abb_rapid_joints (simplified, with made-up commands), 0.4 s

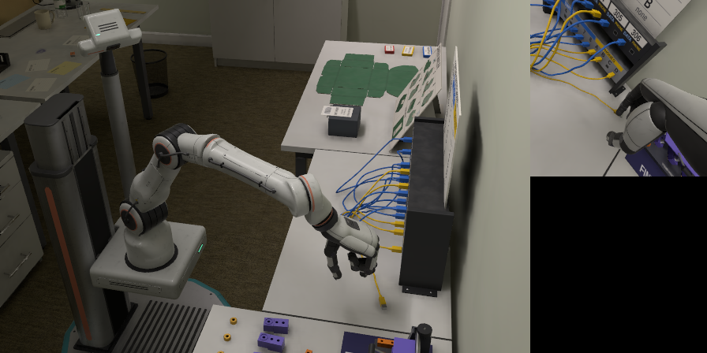R joints 26 27 66 6 74 -75, 720 -202 96, -2 -3 -100, 94 35 -3, 27, tips 21 33 176, 22 100 178, 9 62 106, -14 57 94, -30 55 85. Torso joints 237. Base. Camera 818 -1356 1144, -22 81 -55, 97 24 -3
MoveAbsJ [25.6,26.7,66.3,6.4,74.2,-74.6], v10, fine, tool0;
g_MoveTo 26.7;
Set_thumb [21.1,33.1,176.3];
Set_index [21.5,100.1,178.2];
Set_middle [8.6,62.2,105.9];
Set_ring [-13.8,57.0,94.0];
Set_little [-30.3,55.4,84.7];
Set_torso [236.6];
Set_base [0.0,0.0,0.0];

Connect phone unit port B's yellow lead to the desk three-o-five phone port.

MoveAbsJ [25.3,42.2,48.1,8.2,75.0,-68.9], v300, fine, tool0;
g_MoveTo 26.5;
Set_thumb [21.2,33.0,176.3];
Set_index [21.2,100.4,178.1];
Set_middle [8.4,62.2,105.8];
Set_ring [-13.9,57.8,93.4];
Set_little [-29.6,55.6,84.3];
